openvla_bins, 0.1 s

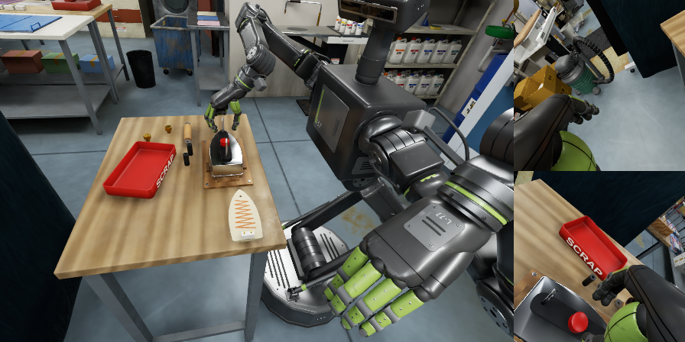R -101 -139 782, -6 76 65, -98 7 -18, 43, tips 15 18 125, 23 76 125, 6 76 125, -10 41 66, -21 39 59. L 145 140 324, -7 76 65, 89 -24 38, 96, tips 15 12 123, 21 -106 124, 4 -106 125, -13 -107 122, -28 -104 102. Base. Camera 1406, 6 -76 -65

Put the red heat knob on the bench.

128 135 134 128 128 128 117 128 128 128 128 128 128 128 128 128 128 128 128 128 128 128 128 128 128 128 128 128 255 128 128 128 128 128 128 128 128 128 128 128 128 128 128 128 128 128 128
